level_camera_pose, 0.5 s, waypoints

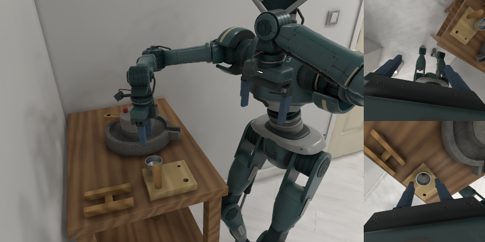R -132 498 789, 0 100 0, 18 0 98, 53. L 195 334 642, 0 100 0, -58 0 82, 110. Base. Camera 666, -1 49 87, 100 3 0
R467624447500600500518500598053 L549583411500600500442500582110 B500500500

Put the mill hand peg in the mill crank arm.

R476630427500600499518501598052
